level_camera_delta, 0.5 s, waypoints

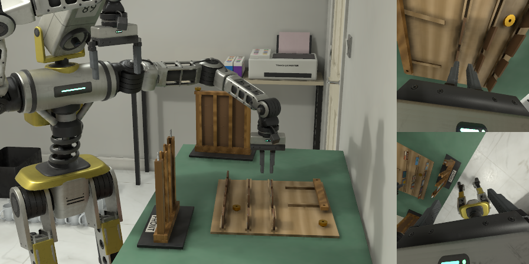R -216 273 1400, 0 100 0, -81 0 -58, 110. L 218 658 1673, 0 100 0, -100 0 9, 18. Base. Camera 762, 0 30 95, 100 1 0

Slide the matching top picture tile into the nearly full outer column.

R500500500 L520513508500500499500 B500500500
